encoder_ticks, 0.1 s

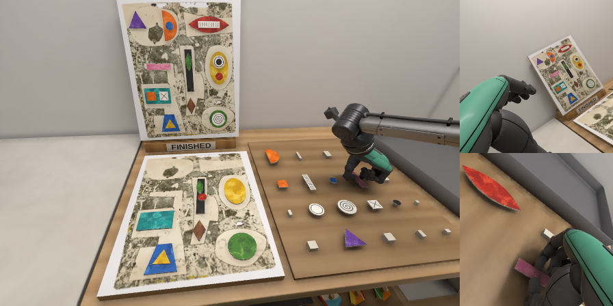R joints 114 57 -119 86 67 -93 122, 547 -444 16, 0 0 -100, -3 -100 0, 5, tips 17 31 106, 18 59 107, 7 43 72, -10 40 64, -21 39 58. L joints 121 129 -80 130 137 -51 -23, 355 362 303, 49 -45 -75, -72 26 -64, 96, tips 15 12 123, 21 -106 124, 4 -106 125, -13 -107 122, -28 -104 102. Torso joints 206. Base. Head -9 26. Camera 167 -14 419, 80 -14 -58, -15 -99 3
3342,2695,695,3029,2808,995,3432,5,17,31,106,18,59,107,7,43,72,-10,40,64,-21,39,58,3428,3519,1141,3524,3607,1466,1781,96,15,12,123,21,-106,124,4,-106,125,-13,-107,122,-28,-104,102,206,0,0,2048,1947,2344

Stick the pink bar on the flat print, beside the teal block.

3342,2695,695,3028,2808,995,3432,1,17,34,105,18,57,107,7,43,69,-10,40,61,-21,39,56,3428,3519,1141,3524,3607,1467,1781,96,15,12,123,21,-106,124,4,-106,125,-13,-107,122,-28,-104,102,206,0,0,2048,1947,2344
